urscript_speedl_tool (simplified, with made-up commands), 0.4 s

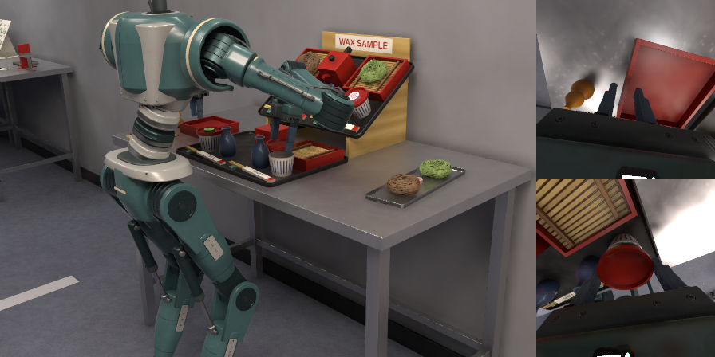R 20 509 1754, -20 98 -9, 43 1 -90, 87. L -290 548 2330, 0 100 0, 66 0 -75, 30. Base. Camera 606, -1 33 94, 100 3 0

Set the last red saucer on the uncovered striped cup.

right: speedl(in_tool([0.013, 0.000, 0.054, -0.01, -0.02, 0.01]), a=5)
right: rq_move(26)
left: speedl(in_tool([0.001, 0.000, 0.052, 0.00, 0.00, 0.00]), a=5)
left: rq_move(254)
set_base([0.000, 0.000, 0.000])
